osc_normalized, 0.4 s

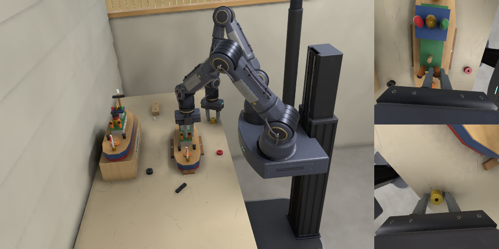R 274 -278 20, 0 0 -100, 87 -50 0, 44. L 410 -20 107, 0 -4 -100, -100 1 0, 16. Base. Camera 422 1259 914, 0 -86 -51, -100 5 -8

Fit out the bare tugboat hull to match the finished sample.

[-0.001, 0.003, -0.004, 0.000, 0.000, 0.000, 0.71, 0.000, 0.000, 0.000, 0.000, 0.000, 0.000, 0.49, 0.000, 0.000, 0.000]
